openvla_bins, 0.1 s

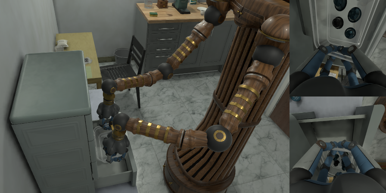R -222 179 1346, -12 82 57, 83 40 -40, 5, tips 0 -13 179, 12 -1 178, -1 12 178, -13 0 178. L -168 320 1184, -23 73 64, 38 -54 75, 3, tips 0 9 178, 11 -1 179, -1 -14 178, -16 -1 178. Camera 1909, 7 -77 -64

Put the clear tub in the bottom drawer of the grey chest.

124 133 131 127 124 133 0 128 128 128 128 128 128 128 128 128 128 128 128 124 133 131 126 125 132 0 128 128 128 128 128 128 128 128 128 128 128 128
